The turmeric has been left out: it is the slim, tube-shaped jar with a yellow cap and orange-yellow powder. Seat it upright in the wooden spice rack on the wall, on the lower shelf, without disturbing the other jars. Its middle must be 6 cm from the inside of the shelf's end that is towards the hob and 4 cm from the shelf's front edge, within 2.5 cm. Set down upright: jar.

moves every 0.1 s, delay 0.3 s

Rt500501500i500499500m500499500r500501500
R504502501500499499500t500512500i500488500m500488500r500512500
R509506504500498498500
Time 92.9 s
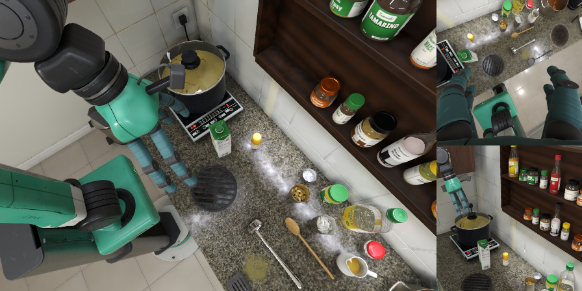C569 R476586283534593485517478404126t518426647i518574647m482574647r482426647e393559264

R518512507499497495500t500511499i500489499m500489499r500511499
R527518511498495492500t500507499i500490499m500490499r500510499
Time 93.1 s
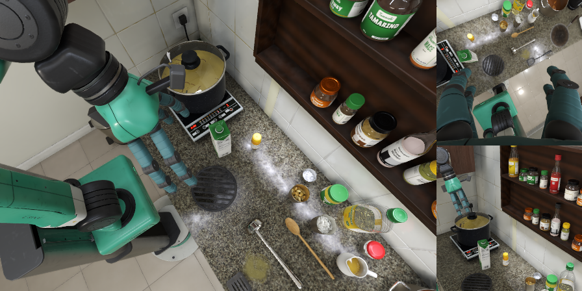C569 R476586283534593485517478404126t518427647i518573647m482573647r482427647e393559264

R534523514497492490500t500506500i500489500m500489500r500511500
R537526517497490488500t500505500i500488500m500488500r500512500
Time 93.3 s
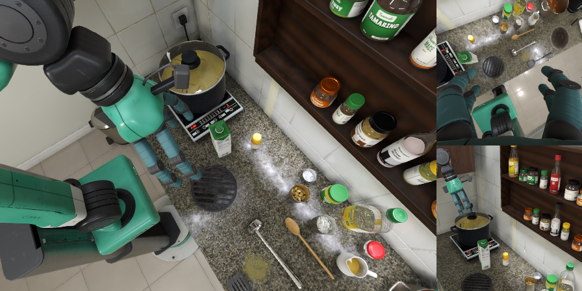C569 R478587284536592485518478404109t518437647i518563647m482563647r482438647e393559264

R538528518497488486500t500505500i500488500m500488500r500512500
R536528518496487486500t500507500i500488500m500488500r500512500
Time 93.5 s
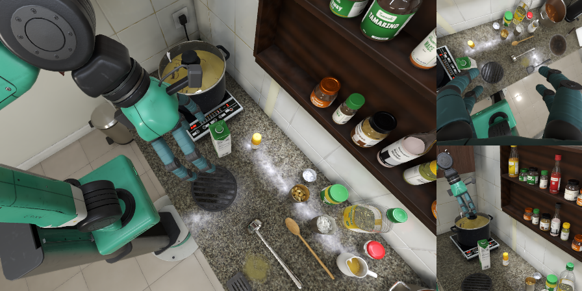C569 R485591286542590485520475405099t518442646i518557646m482557646r482443646e394559264

R534528518496486486500t500508500i500495500m500495500r500505500
R532527519497486487500t500509500i500495500m500495500r500505500
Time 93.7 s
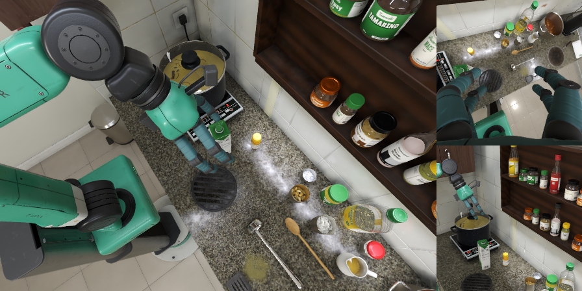C569 R493597290550585486525470408089t518445647i518550647m482550647r482450647e395559265

R530528519498485488500t500509500i500496500m500496500r500504500
R528529518499485488500t500498500i500498500m500498500r500502500
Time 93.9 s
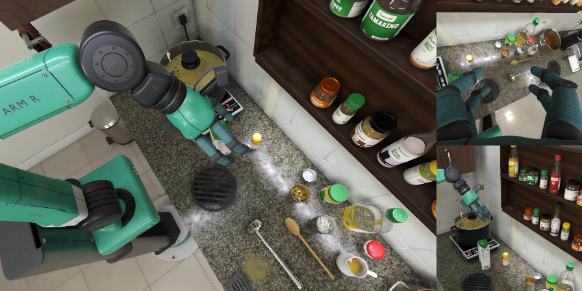C569 R500602293559580488530465411078t518449646i518543647m482543647r482457647e396559265

R528532518500484489500t500506499i500486498m500486498r500514498
R527533518500483490500t500505500i500499500m500499500r500501500
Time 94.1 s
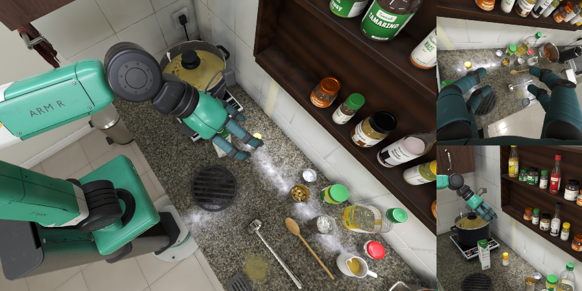C569 R507608297567574493535460415071t518454646i518541647m482541647r482459647e398559266

R526536517501482492500t500512499i500487498m500487498r500513498
R524539516502482493500t500502501i500505501m500505501r500495501
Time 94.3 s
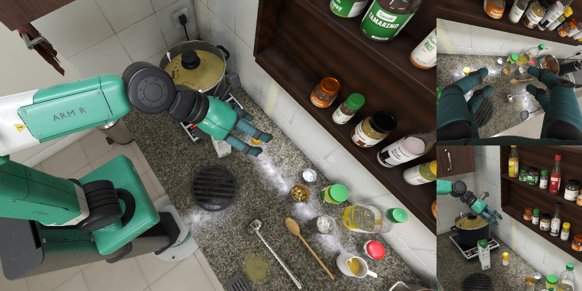C569 R512612300572570497539457419067t518457647i518540647m482540647r482460647e400559267

R521541516504482495500
R518543516505482497500i500508501m500508501r500492501
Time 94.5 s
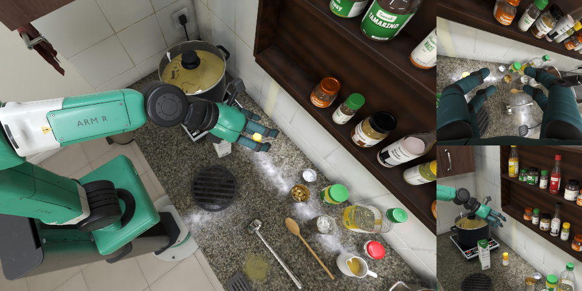C569 R519621305577564508547453425057t518461646i518534646m482534646r482466646e404559269

R516543515507482499500t500499500
R513544513509483500500
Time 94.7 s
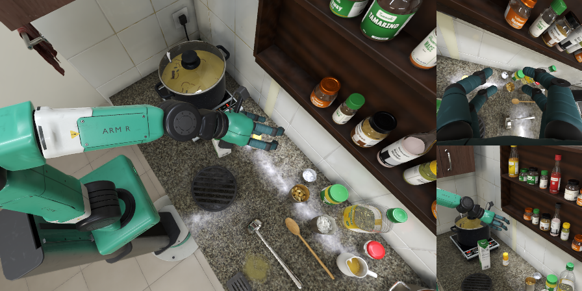C569 R524629308578560519554452431053t518463646i518533646m482533646r482467646e409560271

R509542513510484502500
R506541513510485503500
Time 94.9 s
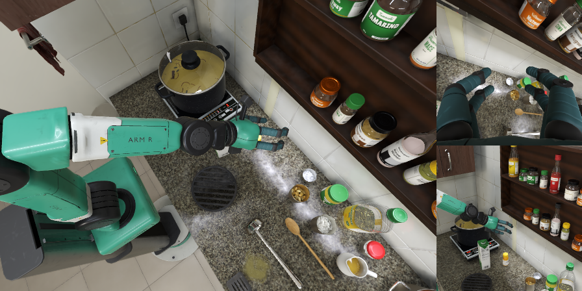C569 R527637312575558531562453437060t518462647i518538647m482538647r482462647e417561273

R503539513511485504500
R501538512513485504500
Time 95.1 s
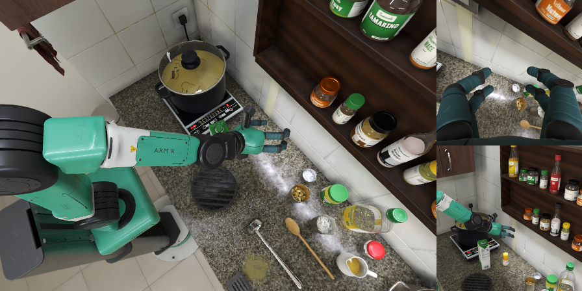C569 R530646315571556543569458442061t518462647i518538647m482538647r482462647e426563274

R498535511513486505500
R496534511513487505500
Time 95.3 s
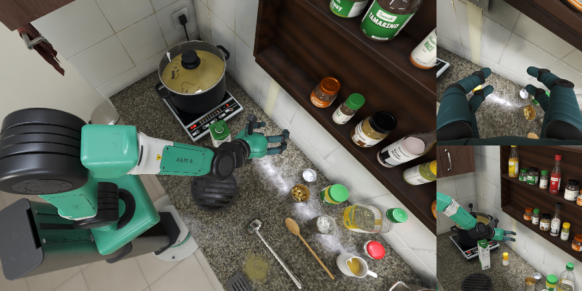C569 R531652317566555552574462445061t518462647i518539647m482539647r482461647e435566274

R495532512514488505500
R494530511514488505500
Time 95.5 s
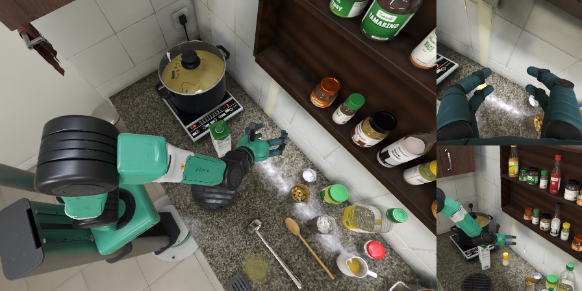C569 R531662321556550565582470452061t518462647i518539647m482539647r482461647e445571273

R493529511514488505500
R492528511514488505500
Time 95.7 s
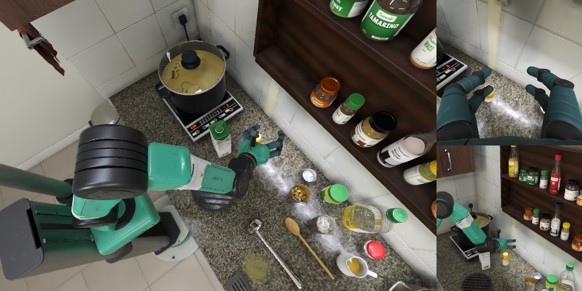C569 R530667323550547572586476456061t518462647i518539647m482539647r482461647e454576273

R492525509513490505500
R492522507512491505500
